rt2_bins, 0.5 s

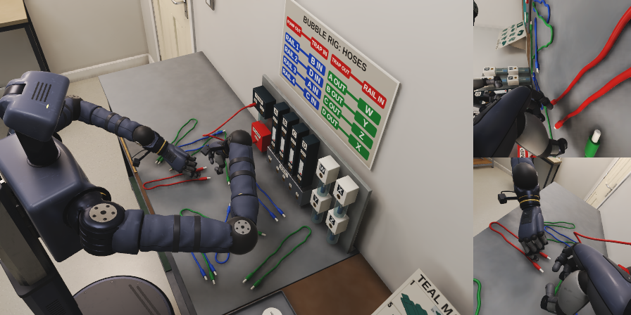R 517 -88 123, -16 4 -99, 28 96 -1, 12, tips 17 28 106, 17 66 108, 7 43 74, -10 40 66, -21 39 59. L 509 37 26, 70 -10 -71, 14 99 0, 38, tips 15 -11 124, 15 -83 125, 6 -44 74, -10 -40 66, -21 -39 59. Base. Camera -78 -871 1157, 47 53 -71, 75 -66 0

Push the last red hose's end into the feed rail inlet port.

0 128 128 128 128 128 128 225 128 128 128 128 128 128 128 128 128 128 128 128 128 128 128 114 161 170 128 128 128 155 128 128 128 128 128 128 128 128 128 128 128 128 128 128 128 128 128 128
